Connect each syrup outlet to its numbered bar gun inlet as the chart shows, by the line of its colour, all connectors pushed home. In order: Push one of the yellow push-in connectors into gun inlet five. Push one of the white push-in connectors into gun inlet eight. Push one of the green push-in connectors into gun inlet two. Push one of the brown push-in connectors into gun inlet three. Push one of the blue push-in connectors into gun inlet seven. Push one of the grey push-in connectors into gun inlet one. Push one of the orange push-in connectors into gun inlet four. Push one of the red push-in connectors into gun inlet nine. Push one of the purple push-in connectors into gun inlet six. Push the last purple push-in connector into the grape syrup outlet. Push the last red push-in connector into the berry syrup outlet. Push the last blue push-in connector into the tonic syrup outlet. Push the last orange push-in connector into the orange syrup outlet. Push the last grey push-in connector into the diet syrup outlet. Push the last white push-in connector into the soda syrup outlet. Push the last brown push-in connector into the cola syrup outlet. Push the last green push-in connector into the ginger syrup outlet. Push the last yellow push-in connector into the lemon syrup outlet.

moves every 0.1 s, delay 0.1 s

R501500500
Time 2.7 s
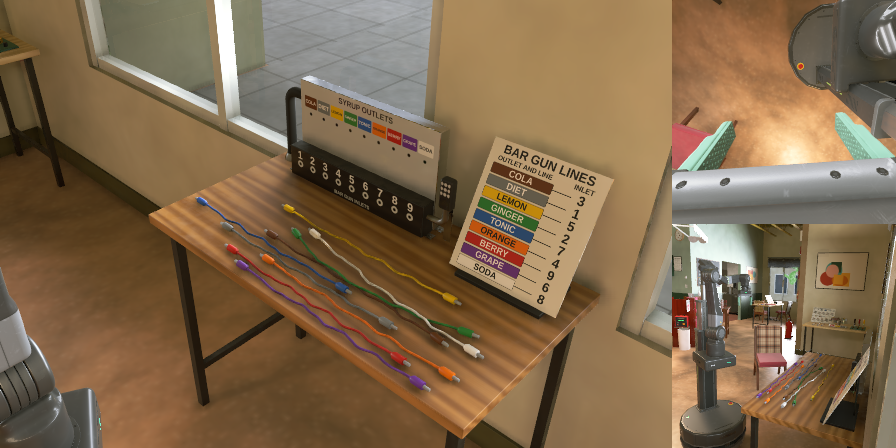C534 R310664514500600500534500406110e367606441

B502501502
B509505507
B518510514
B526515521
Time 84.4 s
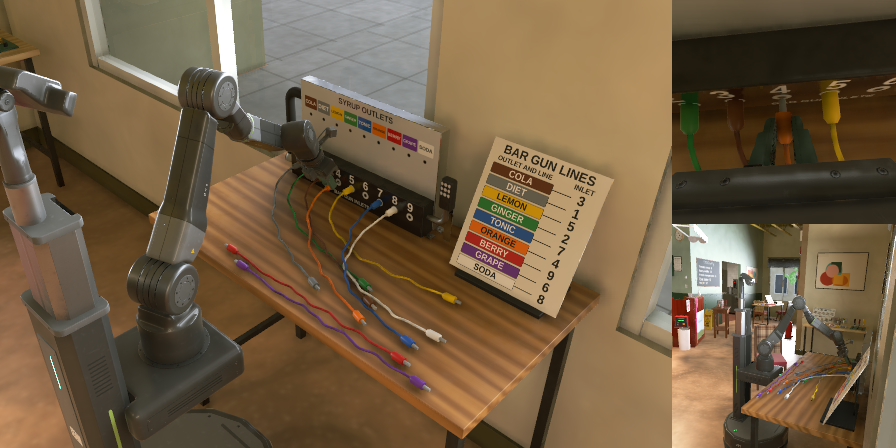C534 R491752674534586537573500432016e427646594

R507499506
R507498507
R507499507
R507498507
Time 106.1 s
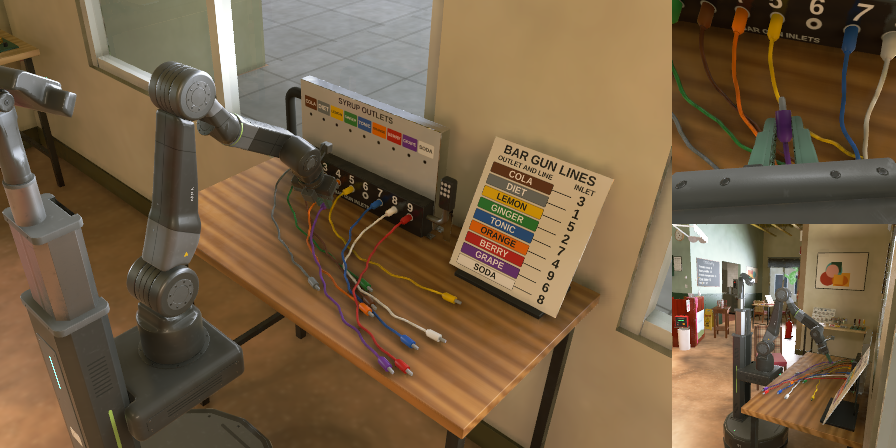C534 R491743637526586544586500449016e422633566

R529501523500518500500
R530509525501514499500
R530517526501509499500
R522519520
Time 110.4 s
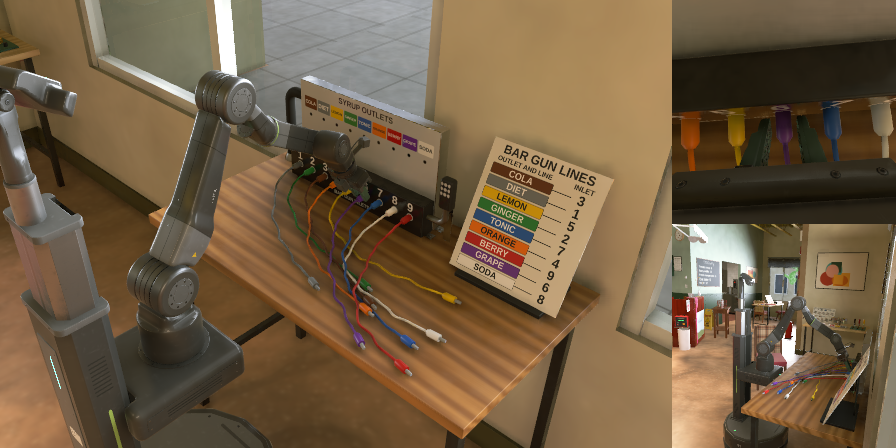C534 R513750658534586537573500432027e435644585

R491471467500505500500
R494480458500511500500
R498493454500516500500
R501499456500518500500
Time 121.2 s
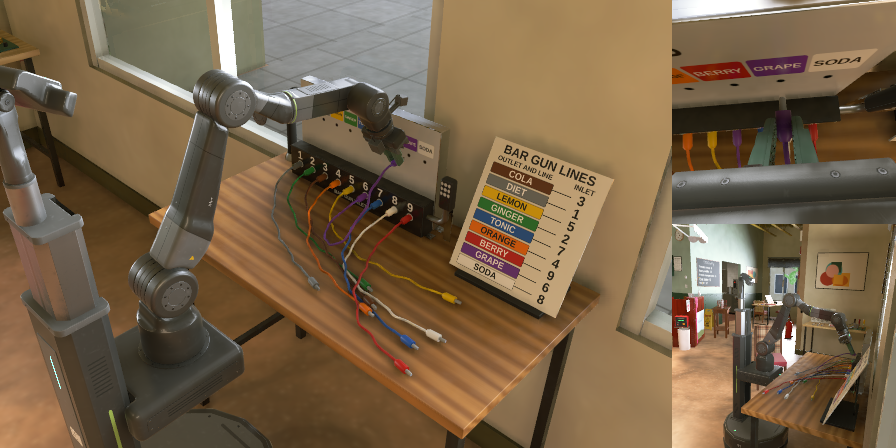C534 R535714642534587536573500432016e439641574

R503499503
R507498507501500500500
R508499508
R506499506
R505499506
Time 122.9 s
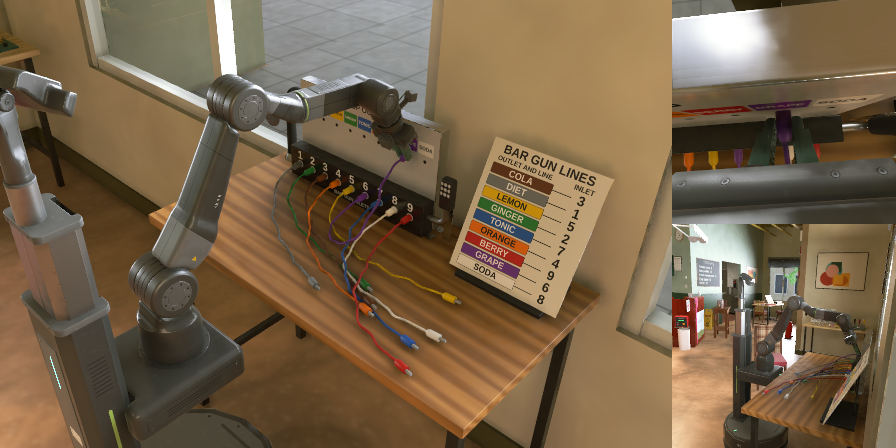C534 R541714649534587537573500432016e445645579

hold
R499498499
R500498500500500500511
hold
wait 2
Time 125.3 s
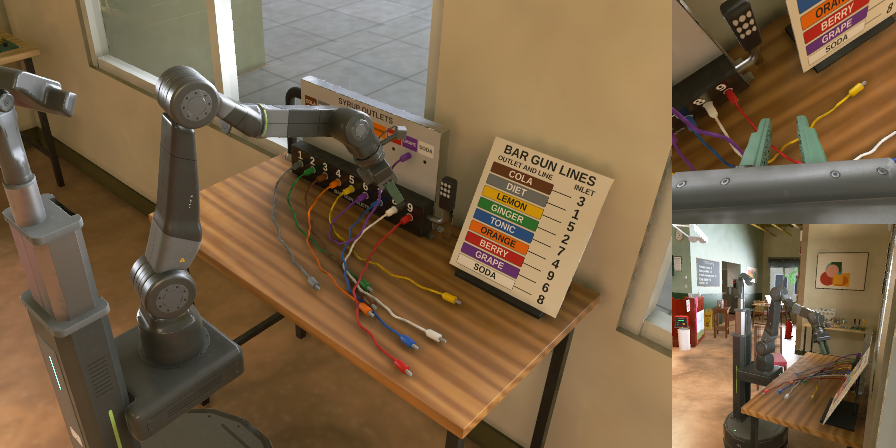C534 R533715591549586512524500403027e424631553

R499512454500519500500
R499513455500519500500
R499514455499519500500
R498514456499520500500
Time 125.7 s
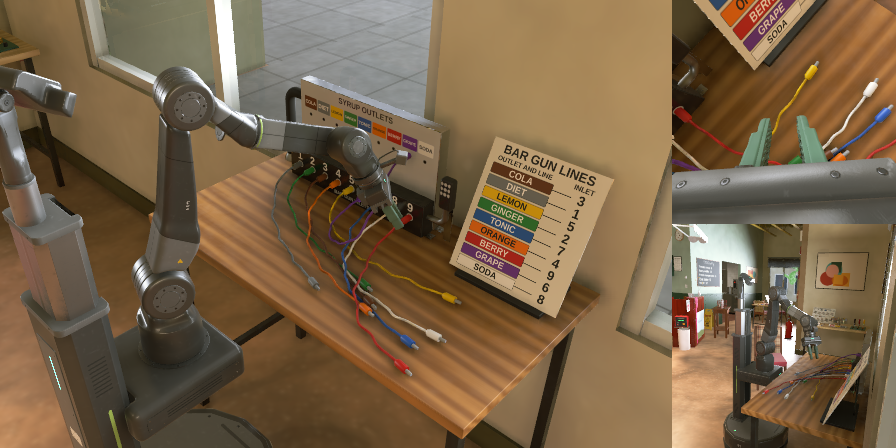C534 R534720572550587498495501400027e424631550

R498514456500520500500
R498515456500519500500
R498515456499519500500
R498515456499519500500
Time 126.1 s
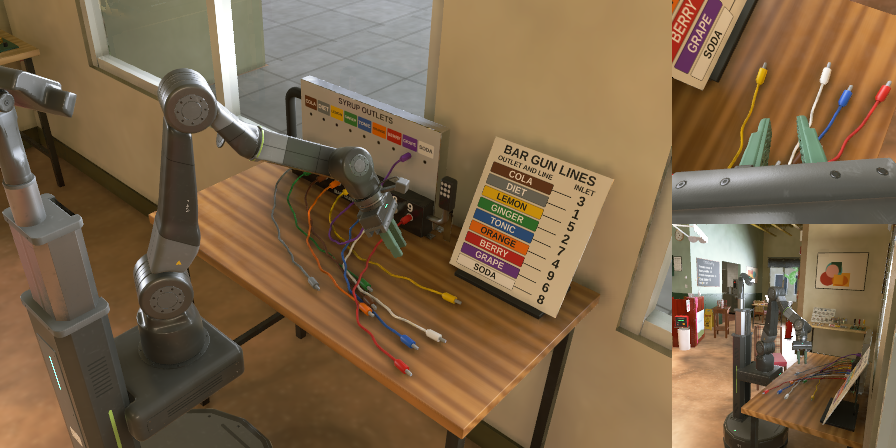C534 R533727552547587484467501406027e428631548

R497515456500519500500
R497515456500519500500
R497515457499519500500
R497516456499519500500
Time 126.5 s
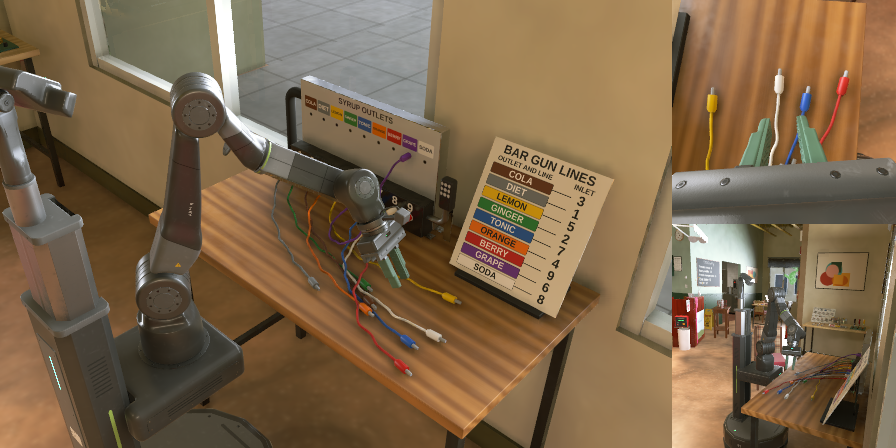C534 R533734533540587471441501419027e434633546

R497517455499519500500
R497520454500516500500
R497522456500512500500
R497518467499507500500
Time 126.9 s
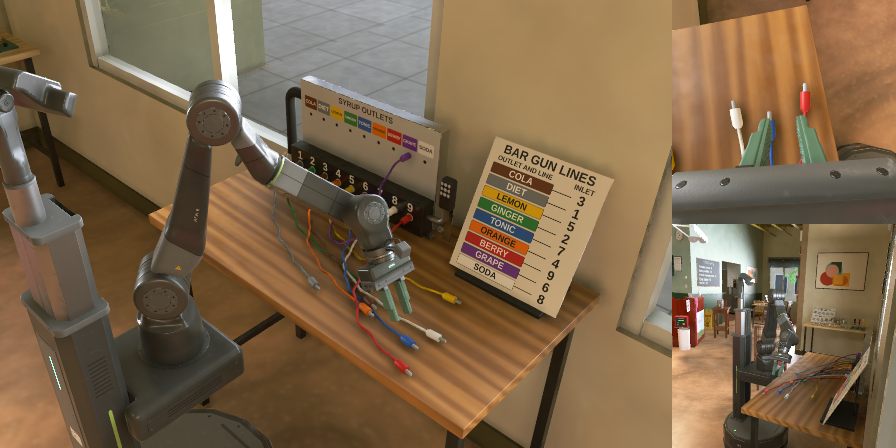C534 R532742513531587462423500437027e443636542

R498513480
R499506491
R500501498500500499500
hold
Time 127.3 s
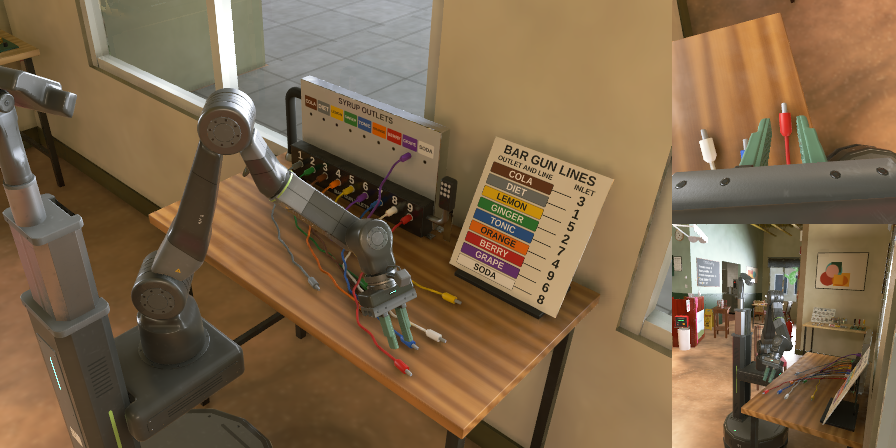C534 R532747505530587460420500440027e446637540

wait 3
R499499501
hold
R499499501
R499499501
hold
hold
R499505500
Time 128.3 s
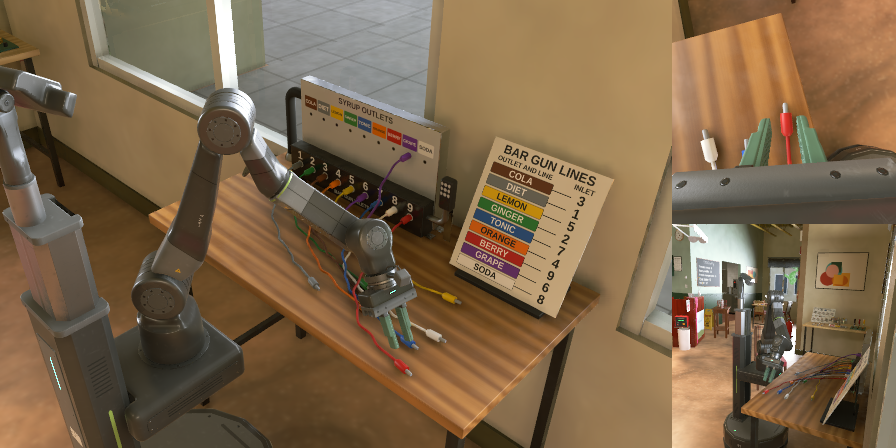C534 R532747506530587460420500440027e446637540

R499512499
R500520498
R500525498500500501500
R500522498
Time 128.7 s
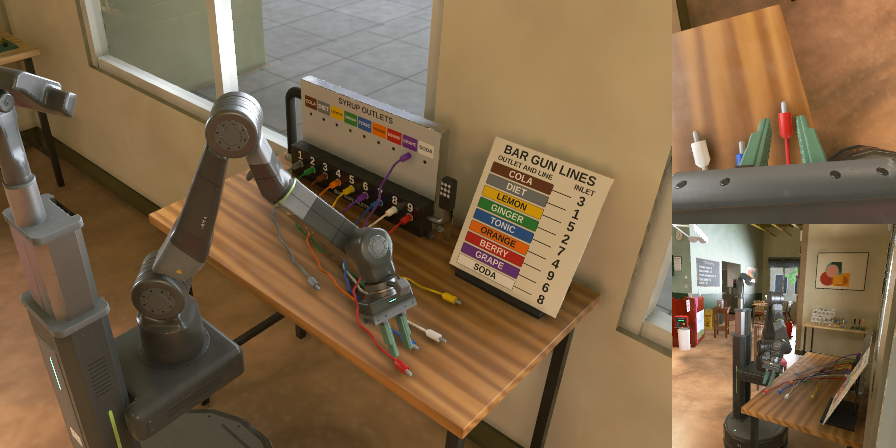C534 R533755505530587460420500440027e452640540

R500516499
R499512500
R499510501
hold
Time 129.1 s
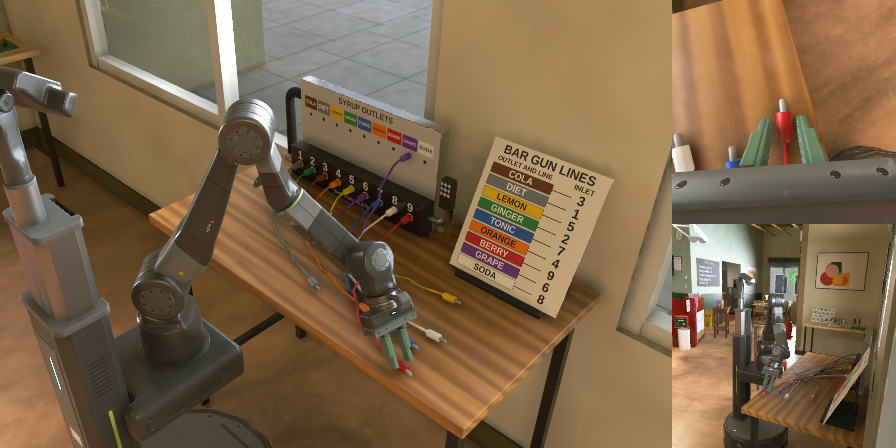C534 R533762505530587460420500440027e456643539

R499501500
hold
R499500500500500500473
hold
hold
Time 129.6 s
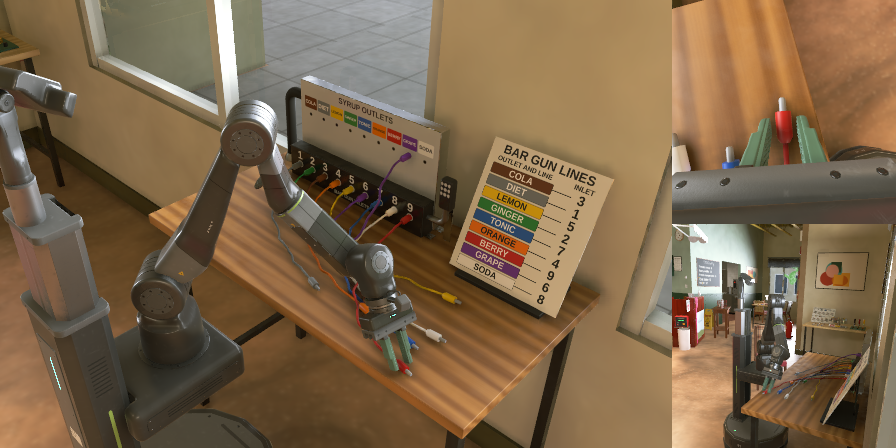C534 R533762505529587460420500440017e457643539

hold
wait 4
R499490501
R499480503
R498467512500497499500
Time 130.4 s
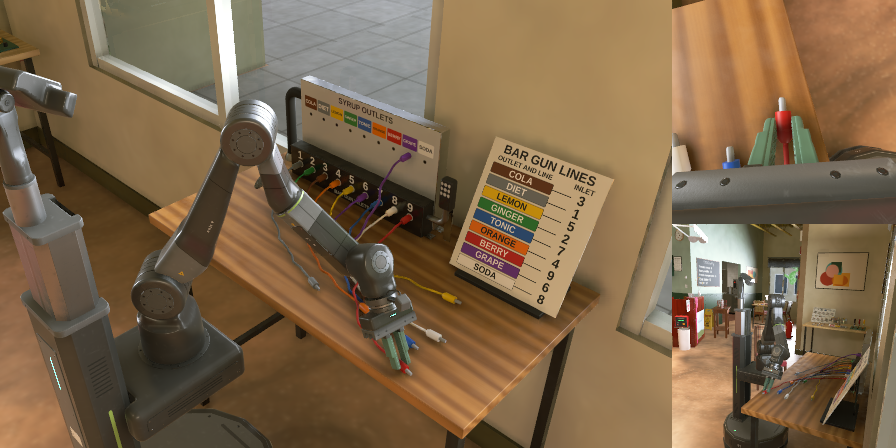C534 R533760505530587460420500440016e454641539

R497460523500493500500
R496462535500488500500
R496471544500484500500
R496477547500482500500
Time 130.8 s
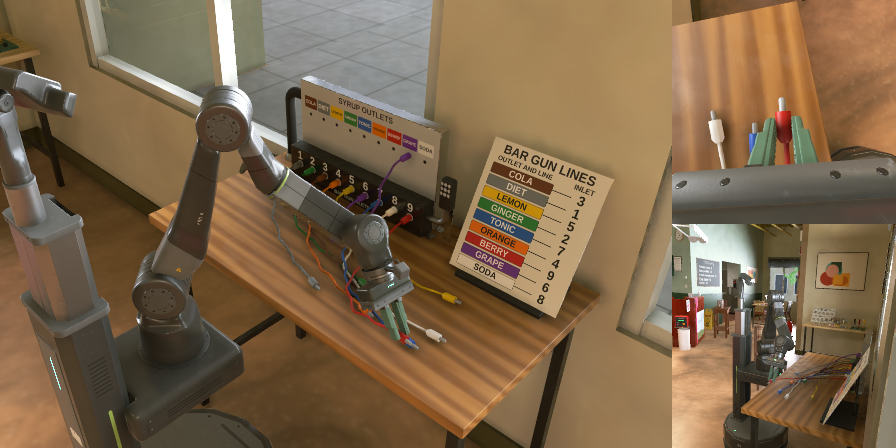C534 R532744517535587464429500430016e439635544

R496479546500481500500
R496479546500481500500
R496479547500481501500
R495479547501480501500
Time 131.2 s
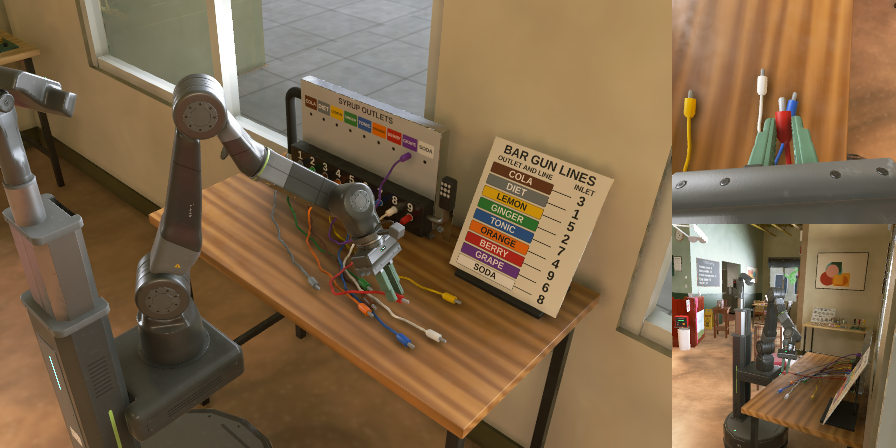C534 R530735537544586475451499413016e429632547

R495480546501480500500
R495479546501481500500
R496480547500481500500
R495482548500480500500
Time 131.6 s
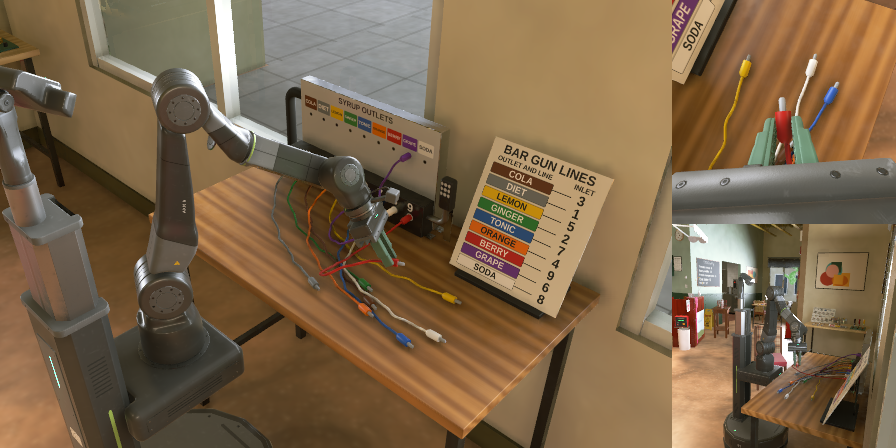C534 R528726557549587489479499402016e421630548

R495483548501480500500
R494484548501481501500
R494485549500481501500
R494487550500480500500
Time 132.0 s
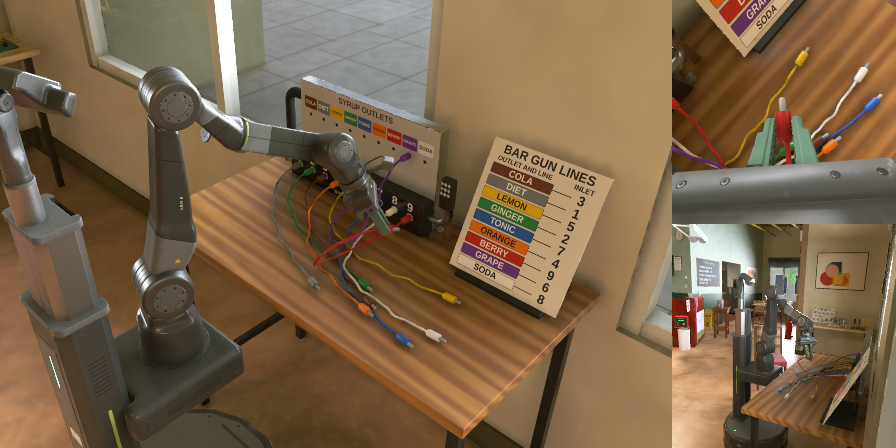C534 R525719578549587503508499400016e418629549

R494489550501480500500
R494490550501481501500
R494491550501481501500
R493493550500480500500
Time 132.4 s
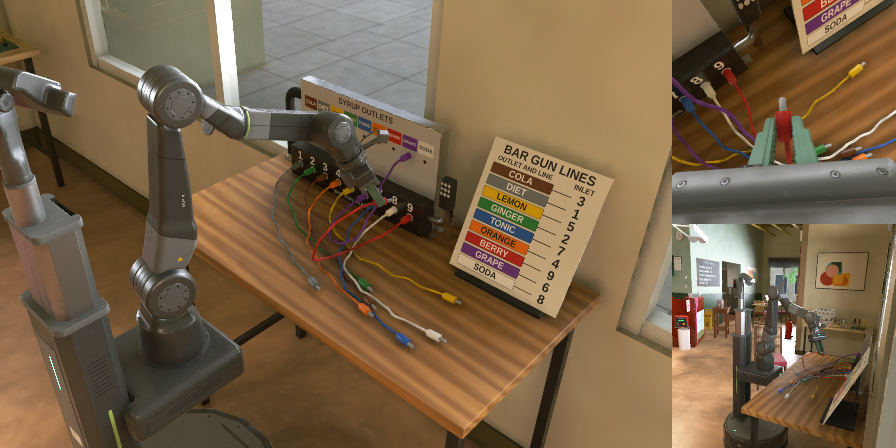C534 R522715600546587517536499407016e419630553

R493493550500480500500
R493493551501481500500
R493493551501482500500
R495495553500484500500
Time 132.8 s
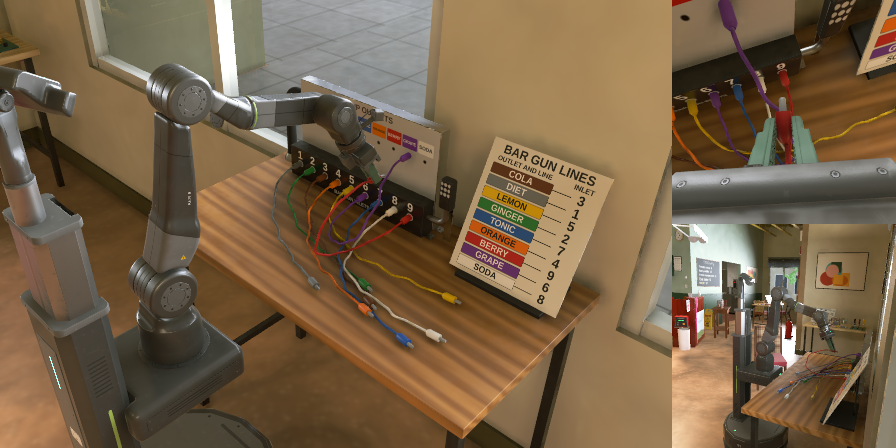C534 R519712622539587529561499421016e422632559

R499497554500488500500
R509503552501493500500
R517508545
R518510532
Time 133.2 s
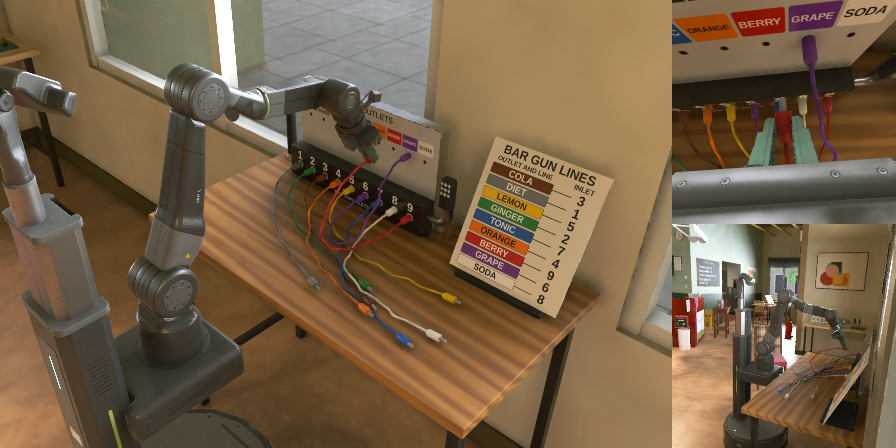C534 R521712645534587535573499431016e431637572

R514507518
R507502507
hold
hold
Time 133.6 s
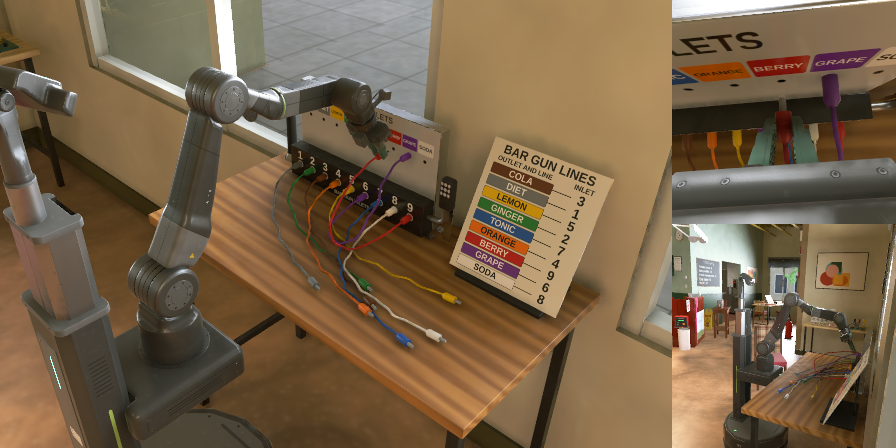C534 R526715652534587535573499431016e435640577

hold
R499500499
hold
R501499501500499500500
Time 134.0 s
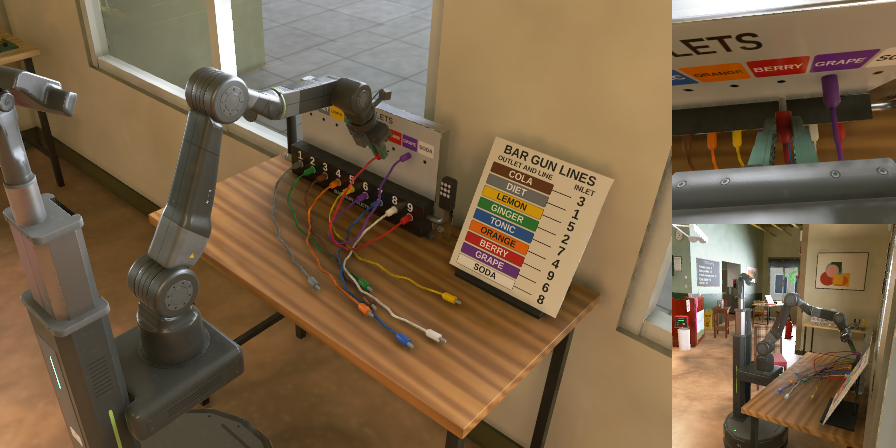C534 R526715652534587535573499431016e435640577

R505498504500499501500
R508498506
R507499506
R506499506
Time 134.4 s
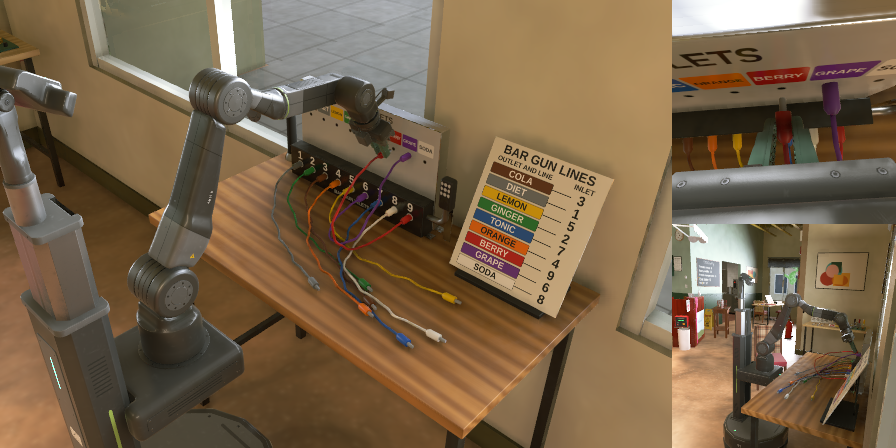C534 R528715654533588535573500432016e437642579

R506499506
R506499507
R507500507
R507500508
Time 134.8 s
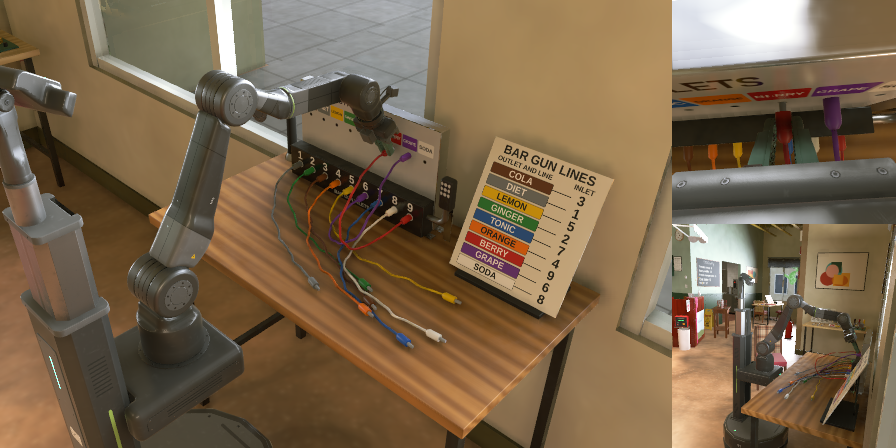C534 R530715657533588535573500432016e440644582

R507500507
R507500507
hold
R502500502
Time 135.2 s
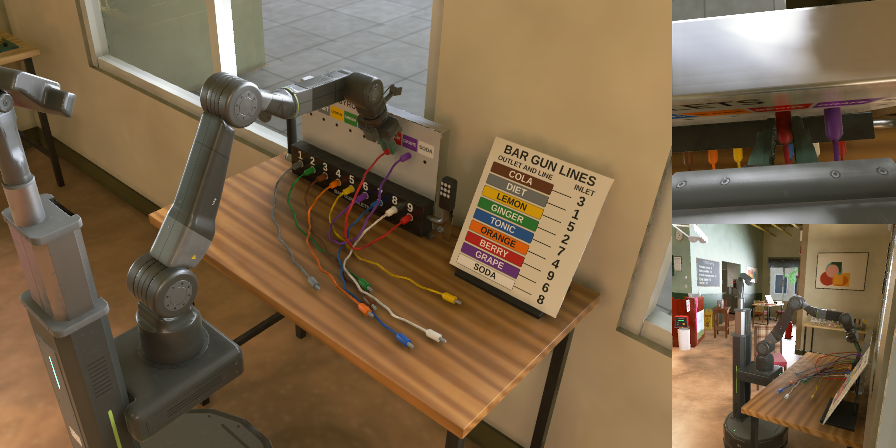C534 R532715658532588534573500432016e441646583

R499500499
R498500498
hold
R498499498
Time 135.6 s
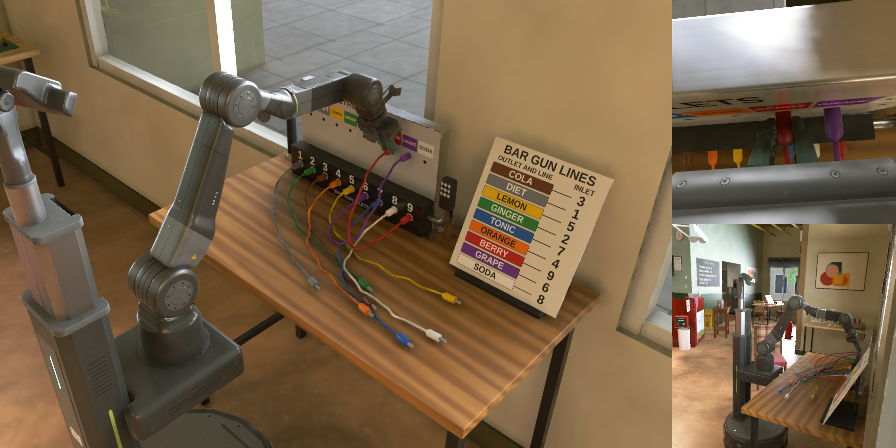C534 R532715658533587536573500432016e440645582

hold
hold
R499499499
R499499499500500500511
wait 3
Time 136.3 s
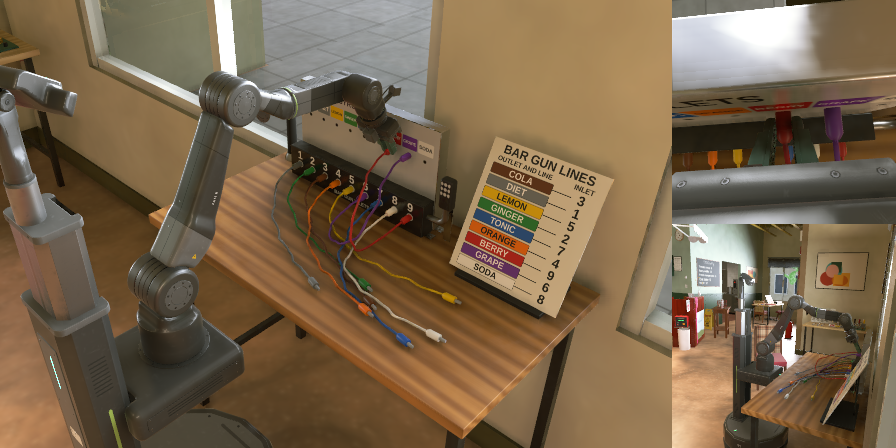C534 R532715658533587536573500432027e440644582

R499498499
R497492497
R493485493
R485481481
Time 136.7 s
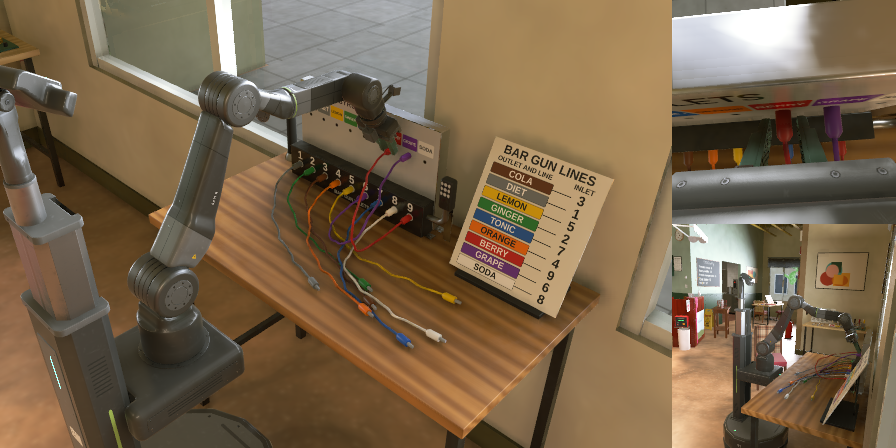C534 R531713657533587536573500432027e439643580

R478481469
R482489457500504500500
R490499450500508500500
R498505449500513500500
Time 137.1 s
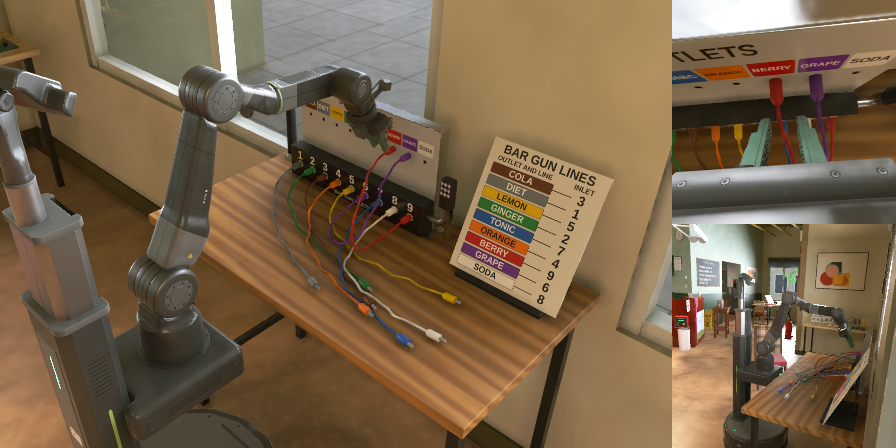C534 R524707643535587535570500429027e429636568

R503505451500517500500
R504506455500518500500
R504506456499519500500
R504506457499519500500
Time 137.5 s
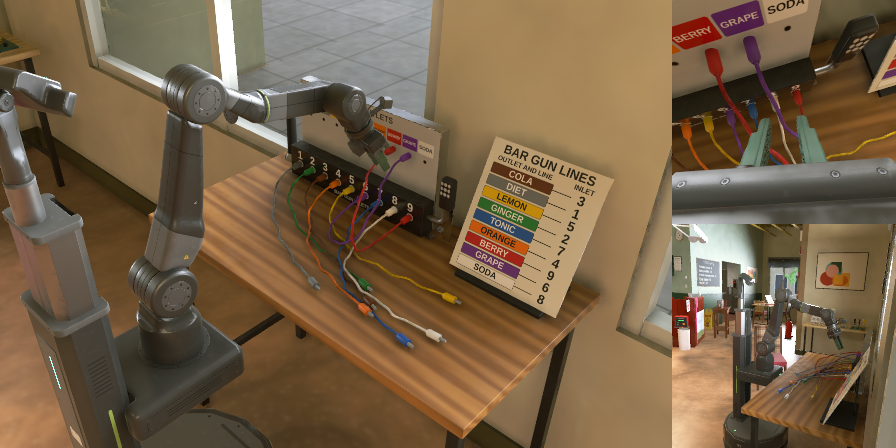C534 R526710622542587526551500414027e425633560

R504506457500519500500
R504506457500519500500
R504507457499519500500
R504508457499519500500
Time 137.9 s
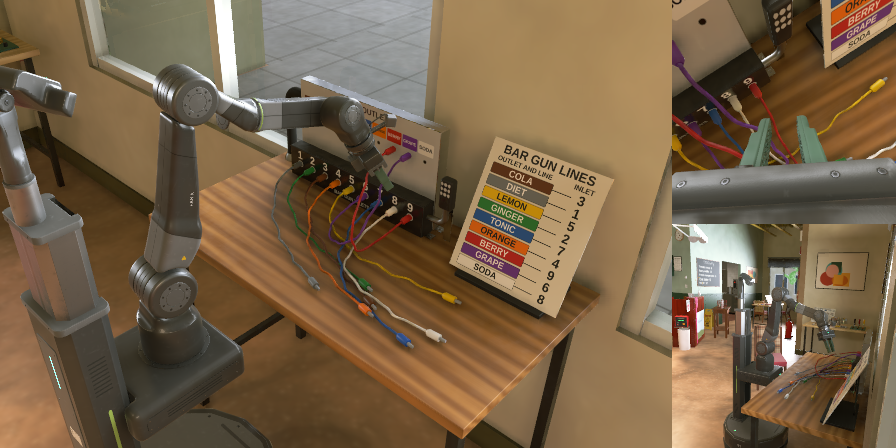C534 R528713604547587512525500403027e423631556

R503509457500518500500
R503511457500518499500
R503512458499519499500
R502513459499519500500
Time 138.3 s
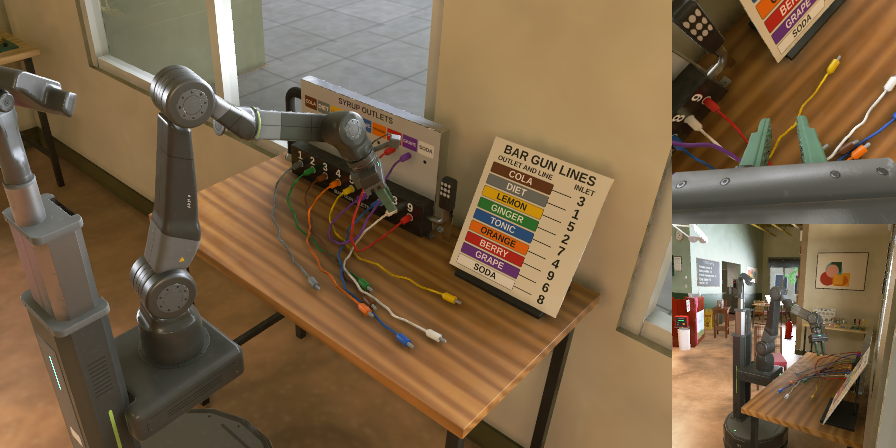C534 R530717585550587499497500400027e423631553

R502514459499519500500
R502515459500519500500
R502516460500519500500
R502517461499519500500
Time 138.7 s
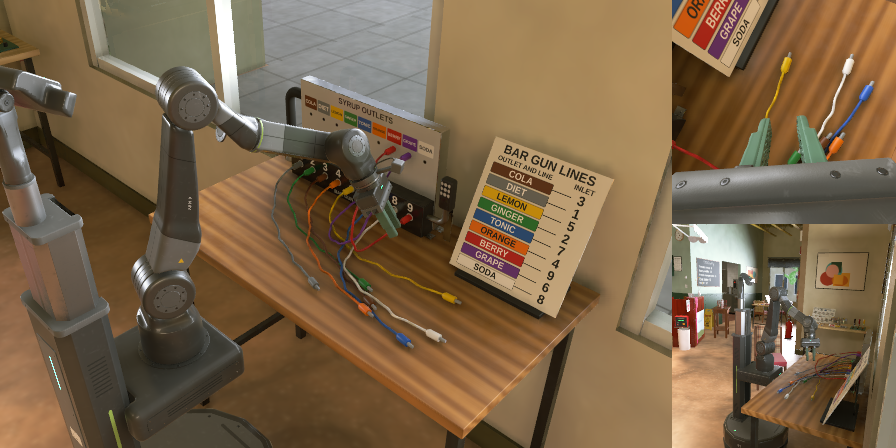C534 R532724567547587485469500405027e427632552

R501518461499519500500
R501519461499518499500
R501519461500518499500
R501519462500519500500
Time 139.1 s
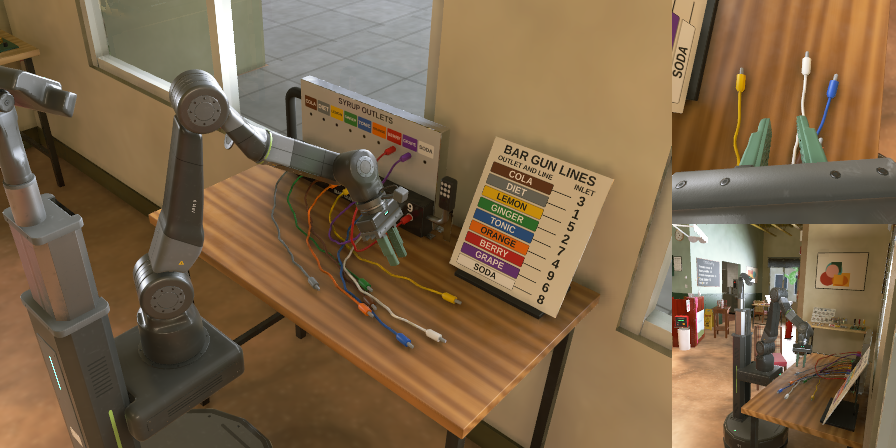C534 R533732550541587472444500417027e434633551

R501520461499519500500
R501523459499516500500
R501525460500512500500
R501520469500507499500
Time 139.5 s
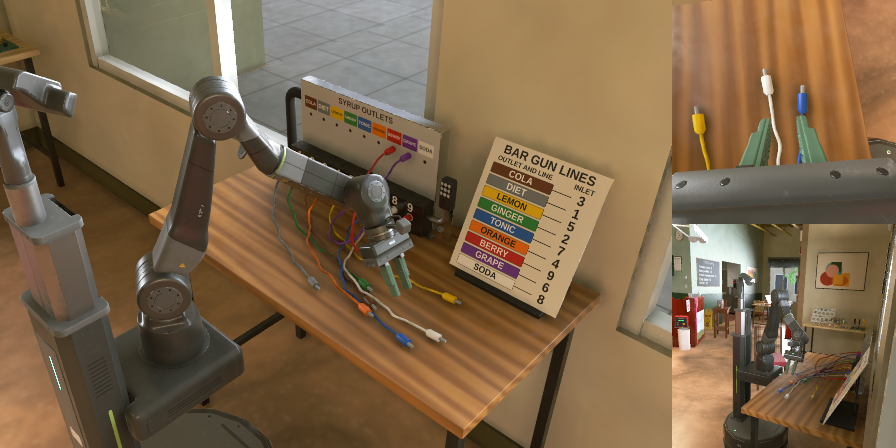C534 R534742533532587462425499434027e443637549

R500513481
R499505492
R499502498
R499500500
